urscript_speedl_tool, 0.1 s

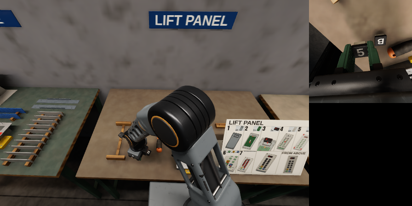R -78 676 295, 0 100 1, 38 -1 92, 29. Base. Camera 758, 0 72 70, 100 0 0

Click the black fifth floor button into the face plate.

speedl(in_tool([0.000, 0.000, 0.000, 0.00, 0.00, 0.00]), a=5)
rq_move(255)
set_base([0.215, 0.000, -0.03])
